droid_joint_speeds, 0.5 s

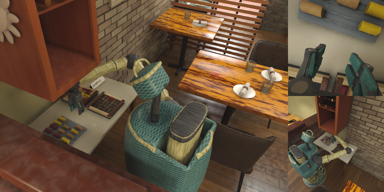R joints 99 31 90 110 -81 -92 -16, 654 2 76, 0 -1 -100, 100 8 0, 59. Torso joints 407. Base. Camera -338 755 1202, 40 -66 -64, -83 -55 5

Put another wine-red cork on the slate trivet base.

[-0.03, -0.48, 0.00, -0.43, -0.03, 0.02, 0.06, 0.47, 0.002, 0.000, 0.000, 0.000]
